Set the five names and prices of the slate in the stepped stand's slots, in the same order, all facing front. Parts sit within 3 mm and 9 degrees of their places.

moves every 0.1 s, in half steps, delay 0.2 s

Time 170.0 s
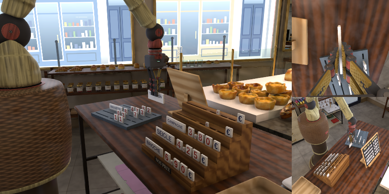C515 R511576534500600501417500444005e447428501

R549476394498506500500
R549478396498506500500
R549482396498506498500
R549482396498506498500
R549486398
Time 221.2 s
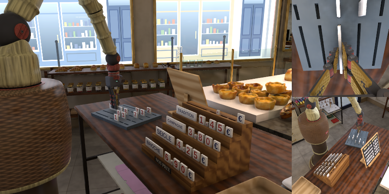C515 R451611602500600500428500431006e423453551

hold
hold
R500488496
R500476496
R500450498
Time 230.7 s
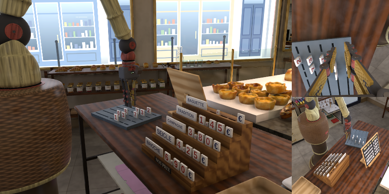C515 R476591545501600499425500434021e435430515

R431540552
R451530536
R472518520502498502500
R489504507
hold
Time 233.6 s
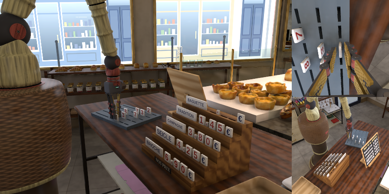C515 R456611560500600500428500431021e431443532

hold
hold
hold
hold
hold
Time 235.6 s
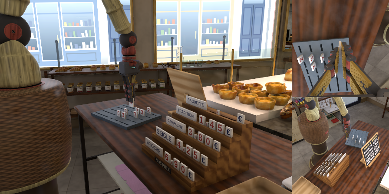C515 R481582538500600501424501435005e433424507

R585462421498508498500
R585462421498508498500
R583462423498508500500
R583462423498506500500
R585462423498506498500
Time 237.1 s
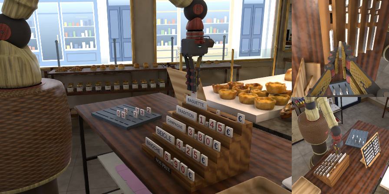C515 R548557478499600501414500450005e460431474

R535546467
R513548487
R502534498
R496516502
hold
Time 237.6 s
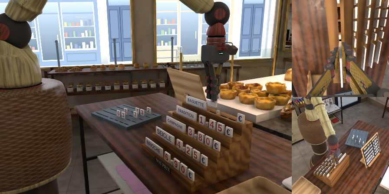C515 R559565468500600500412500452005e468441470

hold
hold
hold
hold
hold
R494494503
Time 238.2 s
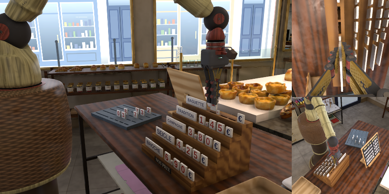C515 R559567468500600500413500452005e469442470

R492494503
hold
hold
hold
hold
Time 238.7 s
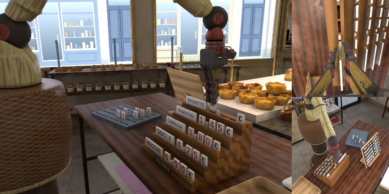C515 R559567468500600500413500452005e468441470

R498500502
R498504502
R496508502
R496508502
R496508502
R498508500
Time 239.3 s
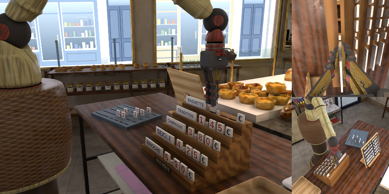C515 R559568468500600500413500452005e469442470

R498508500
R496508500
R496508500
R496508500
hold
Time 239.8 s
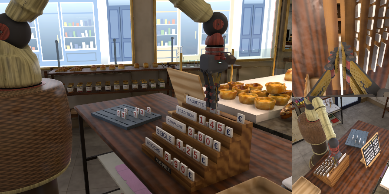C515 R559572468500600500413500452005e470444470

hold
R496498502
hold
hold
R496498502500500500515
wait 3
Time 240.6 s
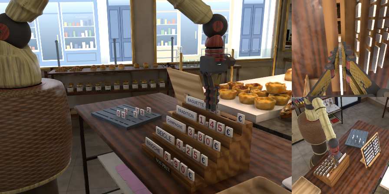C515 R559573468501600500413500452006e470444470

R498494500
hold
R498488500
R496478500
R496460502
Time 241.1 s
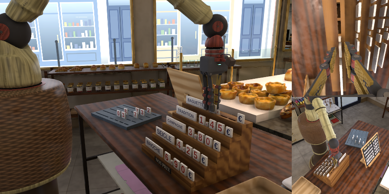C515 R559572469500600500413500452021e470444470

R491442507
R484440523
R468458547500498500500
R452482572500496502500
R442494589500494502500
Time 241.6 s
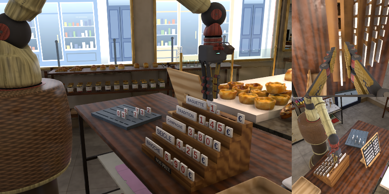C515 R556562473501600500413501451021e465437473

R440498595500494500500
R440500595500494500500
R438502595502494500500
R438502595502494500500
R440506593502494500500
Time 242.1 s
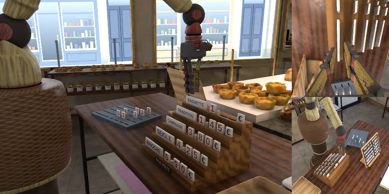C515 R541562496501600500415500447021e457430484

R440520593500492502500
R442532591500492502500
R442544587502492502500
R445546586502494500500
R445546586502494500500
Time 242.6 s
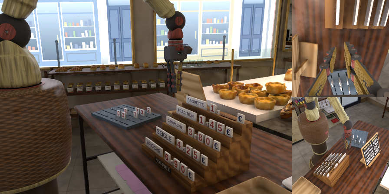C515 R527569520500600499419500441021e452429495

R445546586502494500500
R445548586502492500500
R445546586502492500500
R445546586502494500500
R445548584502494500500
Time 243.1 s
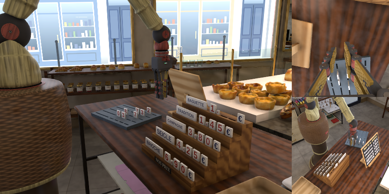C515 R514581542500600500423500437021e450434508

R445546584502494500500
R447546586502494500500
R447546586502494500500
R449546582
R452544574502496500500
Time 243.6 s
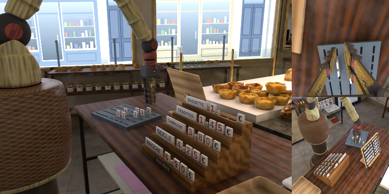C515 R500594564500600500426500433021e447443523

R459536561
R471526540502498500500
R484514521
R496504506
hold
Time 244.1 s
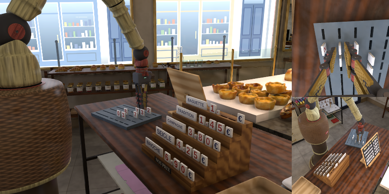C515 R491603578500600500427500431021e444450533

hold
R498496498
hold
hold
R500496496
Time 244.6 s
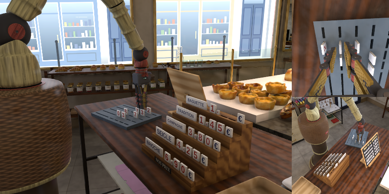C515 R491603578500600500427500431021e444450533

R503496494
hold
R500498496
R498498496
hold
hold
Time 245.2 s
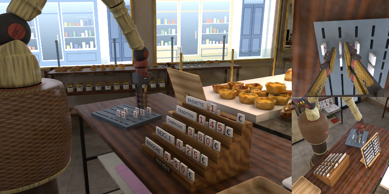C515 R491603577500600500427500431021e445450533

R498508498
R498520498
R498532496
R502532498
R500524496
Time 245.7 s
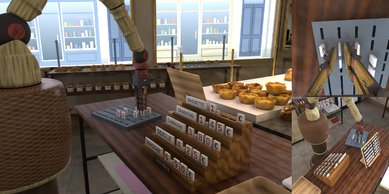C515 R491607577500600500427500431021e446453534

hold
hold
hold
hold
R500496498500500500479
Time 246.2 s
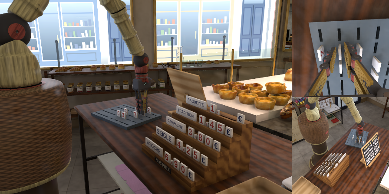C515 R491611577500600500427500431021e447455535

hold
hold
hold
hold
hold
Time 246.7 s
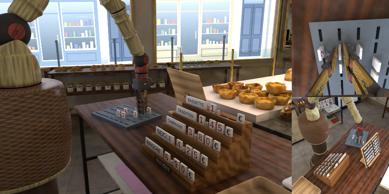C515 R491611577500600500427500431008e447455535

hold
hold
hold
hold
R498492498
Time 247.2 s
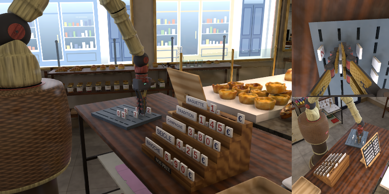C515 R491611577500600500427500431005e447455535

R498478498
R498456498
R500426496
R505410488
R517412469
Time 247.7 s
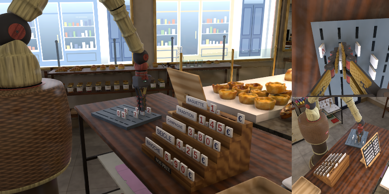C515 R491603577500600500427500431005e444449533

R531428446
R544440425500502502500
R554448412498504500500
R554450406498506500500
R554450408498506500500
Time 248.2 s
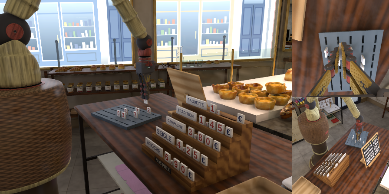C515 R499586564500600501427500432005e444437521

R554450408500506500500
R554450408498506500500
R554450408498506500500
R554452408498506500500
R554452408498506498500
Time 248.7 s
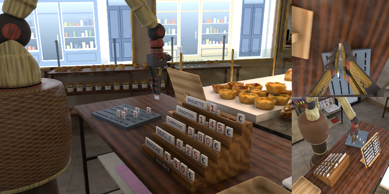C515 R513574541500600501423500436005e447430506

R554450408498506498500
R554450408498506500500
R552450408500506500500
R554450410500506500500
R552458408498506500500
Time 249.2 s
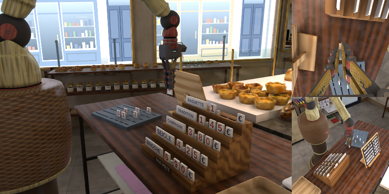C515 R528562518500600501420500440005e449426493

R554470406498506500500
R556482404498508500500
R558490403498508498500
R556496402498506498500
R554496402498506498500
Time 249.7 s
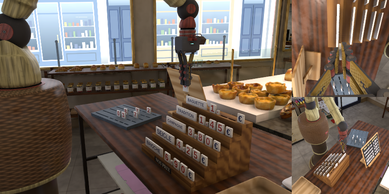C515 R541556497499600501417500445005e454427484

R556496402498506498500
R556494402498506498500
R554498402500506500500
R554500404
R547514416498504498500
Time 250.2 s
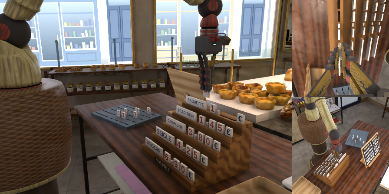C515 R558556469499600501414500450005e465436470

R535534437
R519548463498502498500
R507542487
R500526500
R496510504
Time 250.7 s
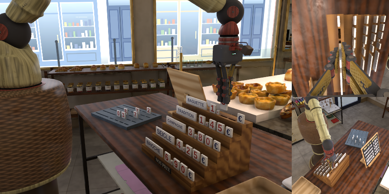C515 R566565455499600500413500452005e472447463

hold
R496496500
hold
hold
hold
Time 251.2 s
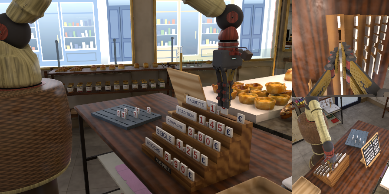C515 R566567455500600500413500452005e473447463

R496496504
R494494505
hold
hold
hold
hold
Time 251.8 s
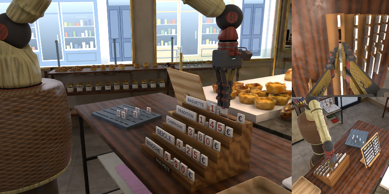C515 R566566455500600500413500452005e472447464

R498498500
R496502500
R496506500
R496506500
R496506500
R496506500
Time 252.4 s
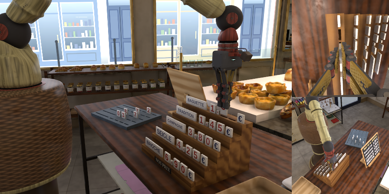C515 R566568455500600500413500452005e473448464

R496506500
R498506500
R498506500
R496508502
R496506502
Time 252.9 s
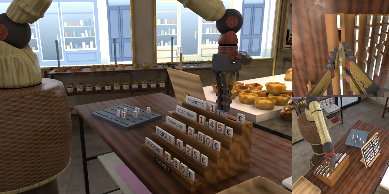C515 R566570455500600500413500452005e474449463

R496506502
R496504500
hold
hold
R496498500500500500515
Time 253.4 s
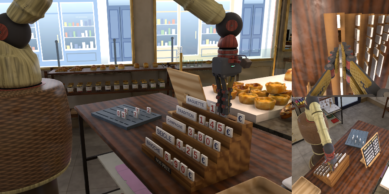C515 R566572455500600500413500452005e474450463

hold
hold
hold
hold
hold
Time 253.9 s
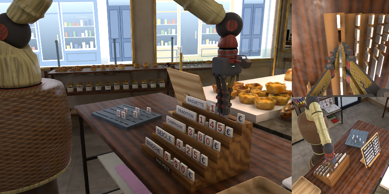C515 R566572455500600501413500452006e474450463

hold
hold
R496488502
R498476502
R496458504
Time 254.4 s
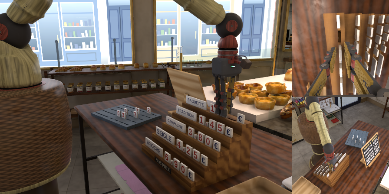C515 R566572455500600500413500452021e474450463

R489442507
R474440524
R454458548500498500500
R434484571500496500500
R425496582500496500500
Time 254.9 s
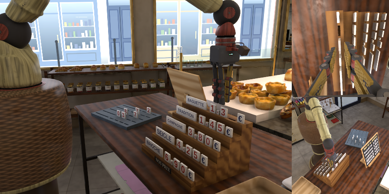C515 R563562458500600500413501452021e470443465

R422498588500496500500
R420500588500494502500
R420502588500494502500
R418502587502494502500
R420504588
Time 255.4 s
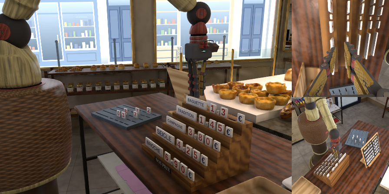C515 R543562481501600500415500447021e457430477

R420512586502496500500
R420522586500494502500
R423532584500492502500
R425536584
R425538582502494500500
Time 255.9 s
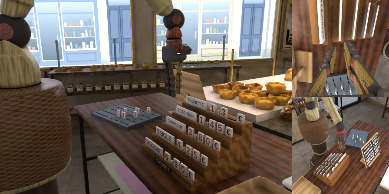C515 R523567503500600499418500443021e448425487

R423536582502494500500
R423536582502494500500
R423536584502494500500
R425536584502494500500
R425538582502494500500
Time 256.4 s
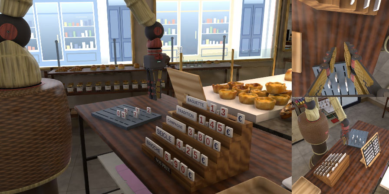C515 R506576522501600500420500440021e444425496

R425538582502494502500
R425538582502494502500
R425536582502494500500
R425536582502494500500
R425536582502494500500
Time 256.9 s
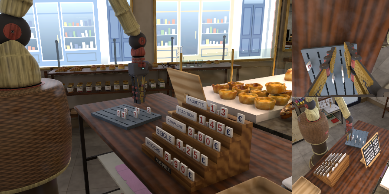C515 R485587545500600499424500435021e438430513

R427538582
R427538580502496502500
R429536578502496502500
R434536573502496500500
R445532562502496500500
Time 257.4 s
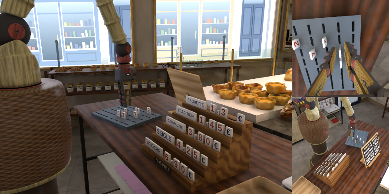C515 R467598566500600499427500432021e431436528

R460524543
R480514524
R493504507
hold
R500496496
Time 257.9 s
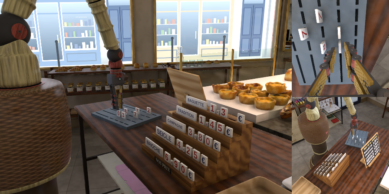C515 R458604576500600499428500431021e428441536

hold
hold
hold
R500498496
R503498494
hold
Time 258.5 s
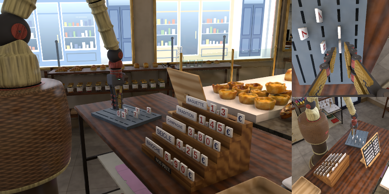C515 R458604576500600500428500431021e428441536

hold
hold
R500508498
R500520498
R500532496
R500530496
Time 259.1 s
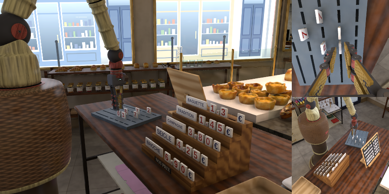C515 R458605576500600500428500431021e429443537

R500518498
hold
R498496498
hold
hold
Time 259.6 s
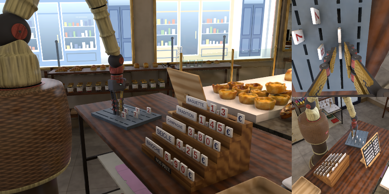C515 R458611576500600500428500431021e430447539

R500496498500500500479
hold
hold
hold
hold
hold
